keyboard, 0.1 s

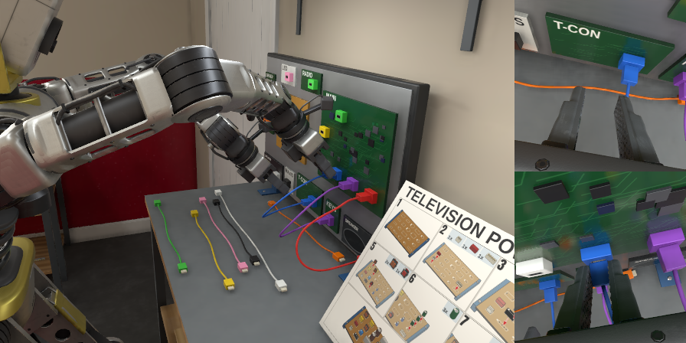R 157 312 863, 60 77 23, 36 0 -93, 17. L 65 396 972, 67 70 24, 35 -1 -94, 30. Base. Camera 524, 1 35 94, 100 -1 0

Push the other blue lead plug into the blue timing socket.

R> d1 x17
